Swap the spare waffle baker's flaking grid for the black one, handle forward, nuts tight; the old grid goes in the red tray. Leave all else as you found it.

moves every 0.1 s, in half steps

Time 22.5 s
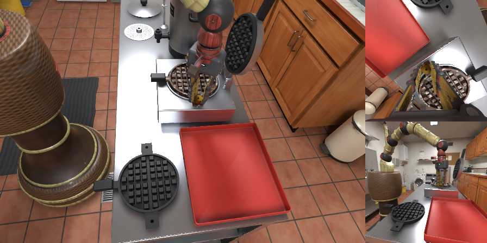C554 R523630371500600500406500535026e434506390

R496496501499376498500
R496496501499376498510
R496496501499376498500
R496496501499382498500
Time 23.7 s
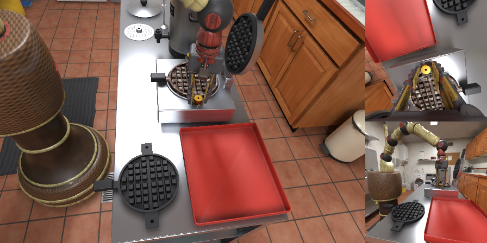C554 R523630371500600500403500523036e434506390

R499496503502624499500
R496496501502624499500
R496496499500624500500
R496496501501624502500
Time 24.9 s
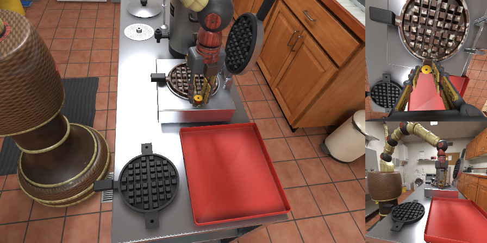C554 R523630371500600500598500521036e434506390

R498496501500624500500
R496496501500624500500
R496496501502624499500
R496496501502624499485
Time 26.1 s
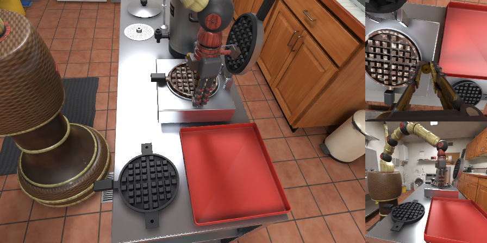C554 R523630371500600500528500404026e434506390

R496494501499380498500
R498494501498376501500
R498494501497376499500
R498496501499376498500
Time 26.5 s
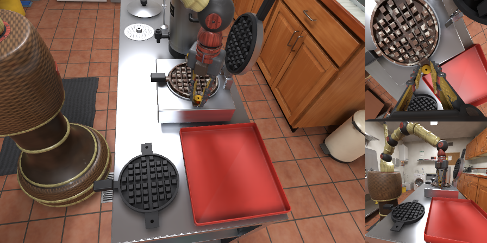C554 R523630371499600500596500471026e434507390

R498494501499376498500
R498494501499376498500
R498494501499376498500
R496494501499376498500
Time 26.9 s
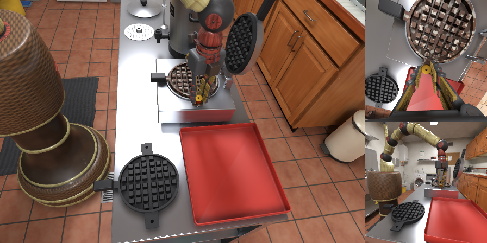C554 R523630371499600500582501557026e434507390

R496494501499376498500
R496494501499376498500
R496494501499376498500
R496494501499376498500
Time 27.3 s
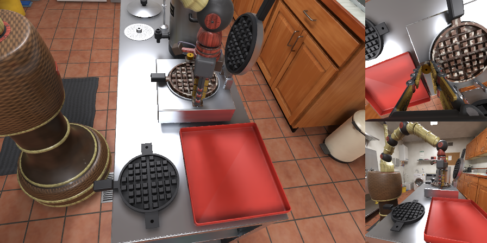C554 R523630371500600500518500598026e434506390

R496494501500376500500
R496494501498376501500
R496494501497376499500
R496496501497376499500
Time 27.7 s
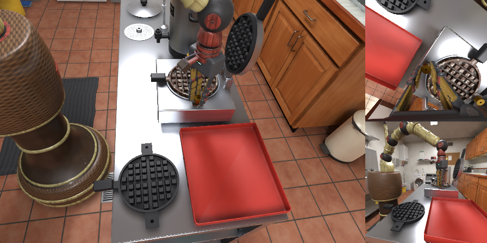C554 R523630371500600500426500567026e434506390

R496496501497376499500
R496496501498376501500
R496496501498376501500
R496496501499376498510
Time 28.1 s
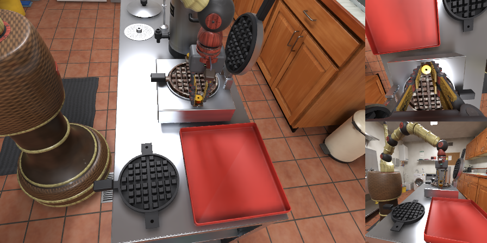C554 R523630371500600500401500484026e434507390

R496496501499376498500
R496496501497384499500
R496496501498418501500
R496496501500458500500
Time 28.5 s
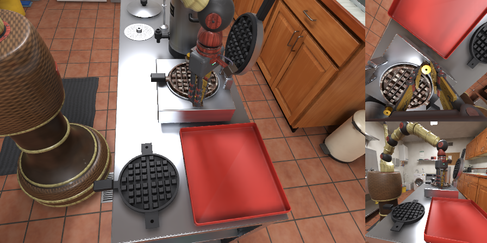C554 R523630371500600500435500424026e434507390

R496496499500484500500
hold
hold
hold
hold
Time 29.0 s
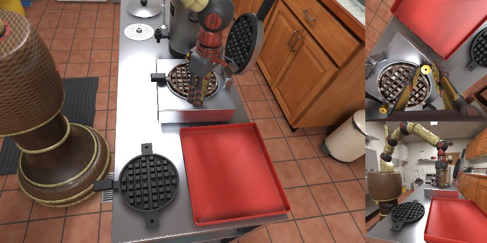C554 R523630371500600500438500422036e434507390

hold
R497496503500550500500
R497496503500600500500
R498496501500622500500
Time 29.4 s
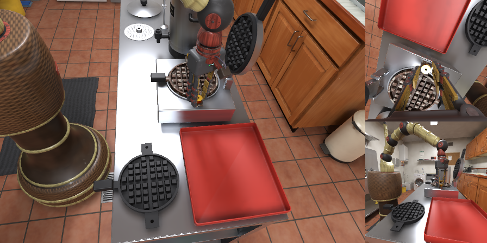C554 R523630371500600500415500447036e434507390

R498494501500624500500
R498496501502624499500
R496496501502624499500
R496496501500624500500
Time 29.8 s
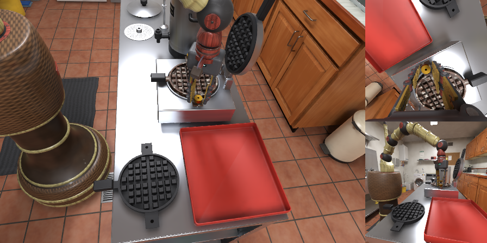C554 R523630371500600500410500544036e434506390

R498494501500624500500
R498496501501624502500
R496496501503624501500
R496496501500624500500
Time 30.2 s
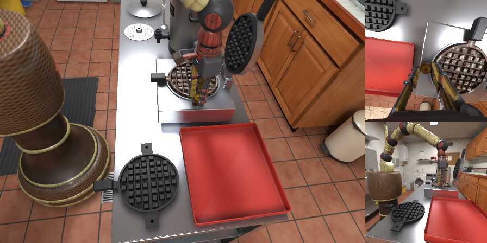C554 R523630371500600500479500598036e434507390

R496496501500622500500
R496496501500622500500
R498496501502624499500
R498496501502624499500
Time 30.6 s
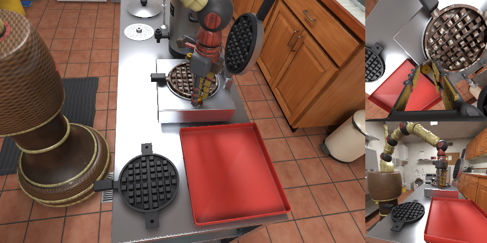C554 R523630371500600500554500584036e434506390

R498496501502624499500
R496496501501624502500
R496496501501624502500
R497496503500624500500
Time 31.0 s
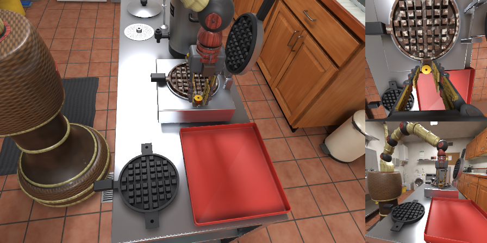C554 R523630371499600500600501499036e434507390

R496496501500624500500
R496494501502624499500
R498496501502624499485
R498496501500622500500
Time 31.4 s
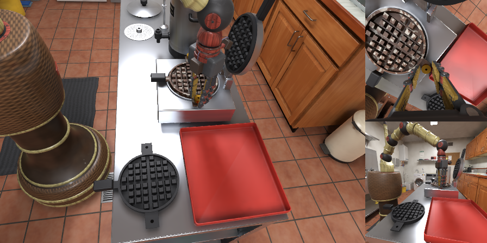C554 R523630371500600500561500421036e434506390

R498496501500616500500
R499496503500590500500
R496496501500556500500
R496496501500518500500
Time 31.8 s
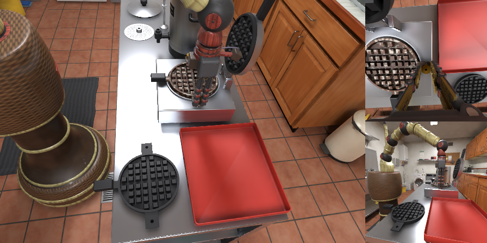C554 R523630371500600500510500400027e434507390

R496494501500486500500
R496494501500440500500
R496494501500400500500
R496494501499380498500
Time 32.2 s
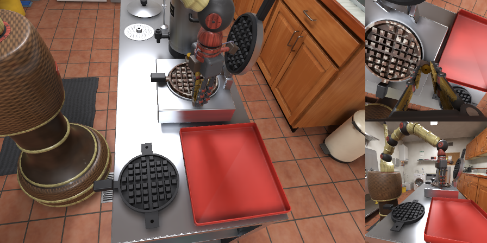C554 R523630371500600500547500412026e434507390

R496494501499376498500
R496494501499376498500
R496494501497376499500
R496494501497376499500
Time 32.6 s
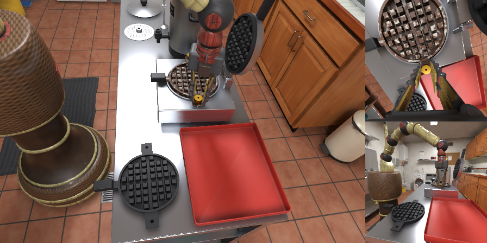C554 R523630371500600500600500493026e434507390

R496494501499376498500
R496494501499376498500
R496494501499376498500
R496494501499376498500
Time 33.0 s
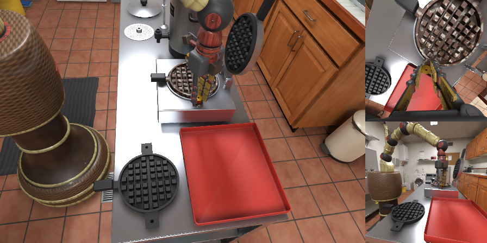C554 R523630371500600500567500574026e434506390

R496494501499376498500
R496494501499376498500
R496494501500376500500
R496494501498376501500
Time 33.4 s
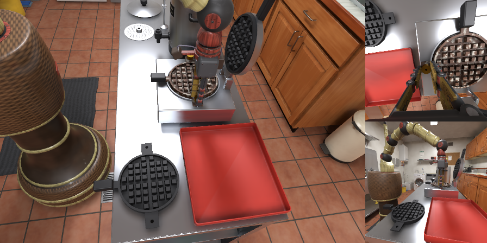C554 R523630371500600500484500599026e434506390

R496494501497376499500
R496494501499376498500
R496494501497378499500
R496494501497376499500
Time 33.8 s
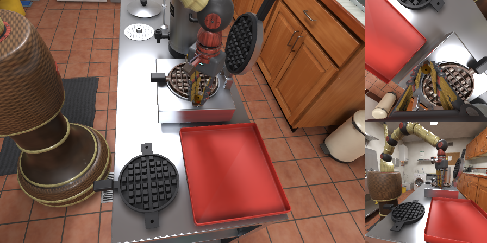C554 R523630371500600500419500559026e434506390

R496494501497376499500
R496496501499376498500
R496496501499376498510
R496496501499376498500
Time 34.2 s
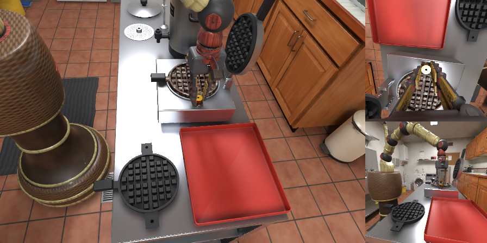C554 R523630371500600501407500462026e434507390

R496496501497384499500
R496496501499418498500
hold
R498496501500534500500
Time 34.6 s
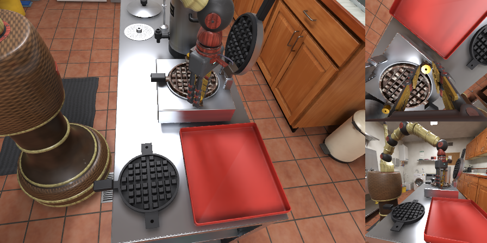C554 R523630371500600501435500424037e434507390

R498496501500592500500
R498496501500620500500
R496496501500624500500
R496496501500624500500
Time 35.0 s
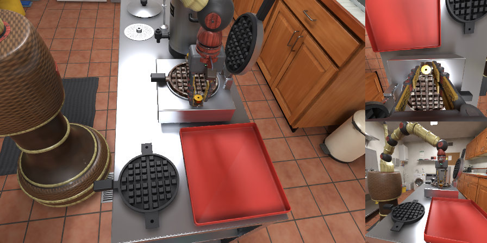C554 R523630371500600500400500501036e434507390

R496496501500624500500
R498496501502624499500
R498496501502624499500
R498496501501624502500
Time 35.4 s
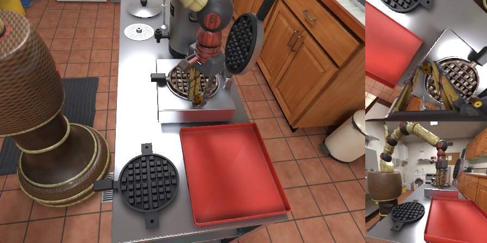C554 R523630371500600500439500579036e434506390

R496494501501622502500
R497496503500622500500
R496496501500624500500
R496496501502624499500
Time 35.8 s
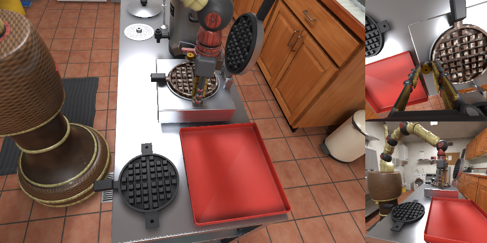C554 R523630371500600500523500597036e434507390

R498494501502624499500
R498496501500624500500
R498496501500624500500
R496496501502624499500
